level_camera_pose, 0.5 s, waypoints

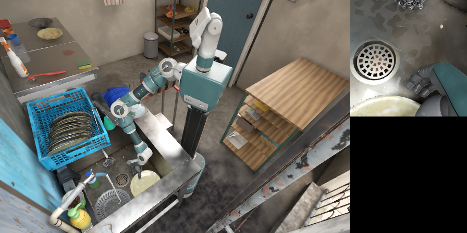R -146 1216 516, 9 85 -52, -59 47 66, 58, tips 15 13 124, 21 85 125, 4 87 125, -13 87 121, -27 57 109. Base. Camera 1251, 7 75 66, 100 -9 0
R464804379509585448441547566058t500500500i500500500m500500500r500500500l500500500 B500500500

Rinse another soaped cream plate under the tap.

R464802379510583446440549564058r500501501l504492497
